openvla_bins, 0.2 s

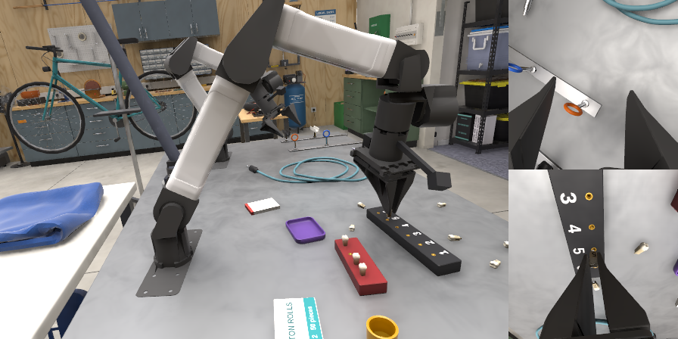R 253 71 582, 1 86 51, -94 18 -28, 10. L 125 -143 1098, 59 81 2, -79 58 -21, 75. Camera 326, -9 -94 -32

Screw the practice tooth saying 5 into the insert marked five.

128 128 128 129 131 130 26 128 128 128 128 128 128 255
